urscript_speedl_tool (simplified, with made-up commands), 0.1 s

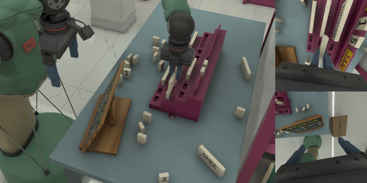R -187 516 610, 0 100 0, -24 0 -97, 110. L 140 741 833, 0 100 -1, 92 -1 -39, 13. Base. Camera 877, 0 70 71, 100 0 0

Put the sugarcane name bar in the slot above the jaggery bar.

right: speedl(in_tool([0.000, 0.000, 0.000, 0.00, 0.00, 0.00]), a=5)
right: rq_move(0)
left: speedl(in_tool([0.269, 0.032, -0.028, 0.00, 0.00, 0.00]), a=5)
left: rq_move(255)
set_base([0.000, 0.000, 0.00])
